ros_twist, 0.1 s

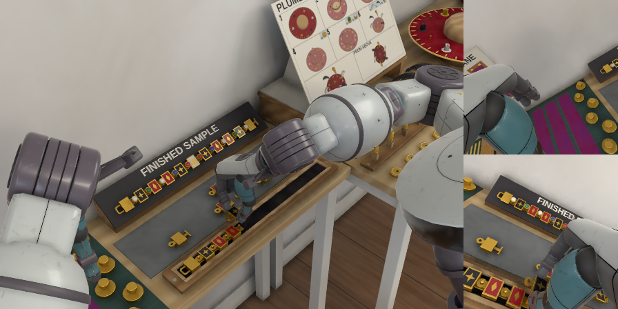R 666 -61 840, 2 11 -99, 100 -9 1, 13, tips 22 34 153, 23 80 155, 9 55 79. L 641 321 1079, 0 0 -100, -100 0 0, 119, tips 22 14 152, 30 -130 154, 6 -130 154. Base. Camera 72 514 1689, 55 -53 -64, -72 -69 -5

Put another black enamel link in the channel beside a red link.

right_twist: {linear: {x: -0.035, y: -0.030, z: -0.034}, angular: {x: 0.00, y: -0.02, z: -0.04}}
right_gripper: {position: 0.000}
right_thumb: {thumb_x: 0.000, thumb_y: 0.000, thumb_z: 0.000}
right_index: {index_x: 0.000, index_y: 0.000, index_z: 0.000}
right_middle: {middle_x: 0.000, middle_y: 0.000, middle_z: 0.000}
left_twist: {linear: {x: 0.000, y: 0.000, z: 0.000}, angular: {x: 0.00, y: 0.00, z: 0.00}}
left_gripper: {position: 0.119}
left_thumb: {thumb_x: 0.000, thumb_y: 0.000, thumb_z: 0.000}
left_index: {index_x: 0.000, index_y: 0.000, index_z: 0.000}
left_middle: {middle_x: 0.000, middle_y: 0.000, middle_z: 0.000}
cmd_vel: {linear: {x: 0.000, y: 0.000}, angular: {z: 0.00}}
